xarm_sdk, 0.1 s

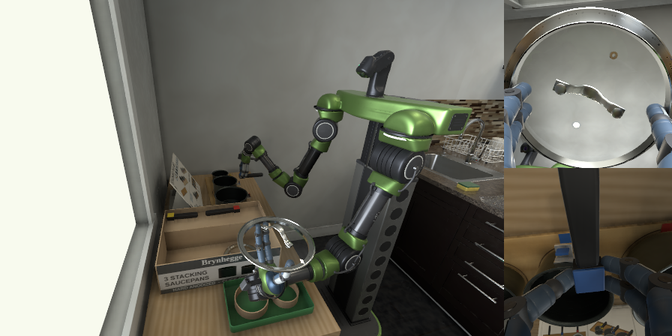R 445 -496 145, 19 3 -98, -4 100 2, 24, tips 0 -20 144, 12 21 146, -12 21 146. L 553 368 366, 0 0 100, -17 99 0, 122, tips 0 72 147, 12 -67 149, -12 -68 149. Base. Camera 730 784 768, -24 -88 -40, -97 25 3
right.set_servo_cartesian([445.4, -495.9, 145.3, 178.8, 11.1, -177.8])
right.set_gripper_position(159)
right.move_thumb(0.0, -19.7, 144.2)
right.move_index(11.5, 21.0, 146.4)
right.move_middle(-11.5, 20.9, 145.9)
left.set_servo_cartesian([553.3, 368.0, 365.6, -0.1, 0.1, 9.9])
left.set_gripper_position(823)
left.move_thumb(0.0, 71.9, 146.7)
left.move_index(11.5, -66.8, 148.9)
left.move_middle(-11.5, -67.6, 148.6)
base.move(0.0, 0.0, 0.0)

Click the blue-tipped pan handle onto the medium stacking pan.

right.set_servo_cartesian([444.1, -524.2, 129.5, 177.1, 9.9, -178.7])
right.set_gripper_position(60)
right.move_thumb(0.0, 4.7, 133.8)
right.move_index(11.5, -2.7, 136.4)
right.move_middle(-11.5, -0.7, 137.1)
left.set_servo_cartesian([553.3, 367.8, 366.9, -0.1, 0.1, 9.9])
left.set_gripper_position(850)
left.move_thumb(0.0, 98.5, 131.2)
left.move_index(11.5, -90.2, 138.1)
left.move_middle(-11.5, -90.3, 138.0)
base.move(0.1, 0.0, 0.0)
